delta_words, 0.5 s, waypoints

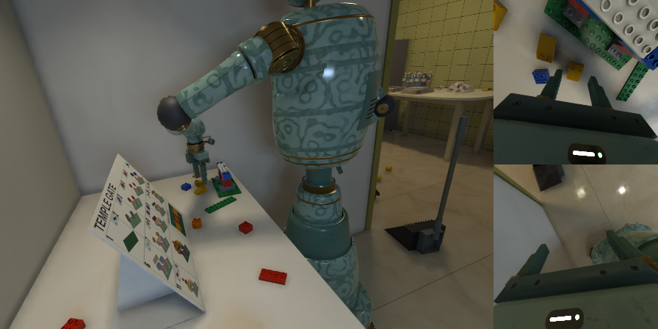R 416 508 1178, 45 89 6, 8 3 -100, 110. L -224 413 945, 0 100 1, 63 1 -78, 50. Base. Camera 1240, -3 37 93, 100 8 0

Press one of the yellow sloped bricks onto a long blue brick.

R right 0 tipaway 0 L left 1 down 12 near 1 cw 2 B500500500
